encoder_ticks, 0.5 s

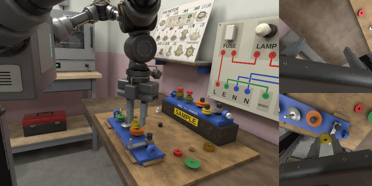R joints 115 37 -114 133 -70 8 -41, 406 -245 107, 1 0 -100, 70 -72 0, 30. L joints 124 28 -127 99 -66 27 117, 546 261 175, 0 0 -100, -64 -77 0, 110. Torso joints 717. Camera 271 -692 316, 29 92 -26, 96 -29 5
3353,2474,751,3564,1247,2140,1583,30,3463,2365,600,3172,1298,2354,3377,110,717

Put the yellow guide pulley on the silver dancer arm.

3341,2531,718,3619,1246,2090,1612,1,3463,2365,600,3174,1298,2352,3378,110,718
